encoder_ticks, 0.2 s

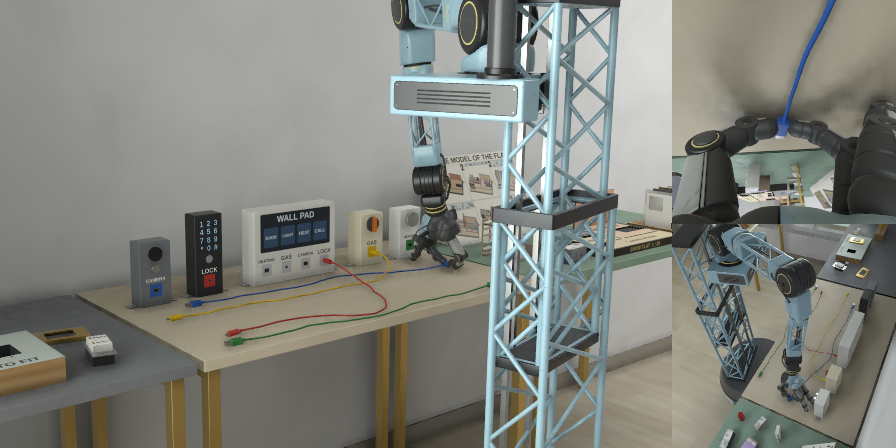R joints 36 79 -6 106 33 -22 -54, 425 -438 7, -1 -37 -93, 96 -25 9, 11, tips 0 -19 157, 30 115 165, 0 15 159, -30 106 171. Torso joints 784. Base. Camera -911 1798 638, 60 -77 -20, -79 -62 1
2459,2951,1978,3260,2427,1799,1434,11,0,-19,157,30,115,165,0,15,159,-30,106,171,784,0,0,2048

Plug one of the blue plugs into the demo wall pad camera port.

2440,2953,1961,3255,2449,1820,1427,0,0,-5,149,30,109,169,0,-7,146,-30,102,173,783,0,0,2048
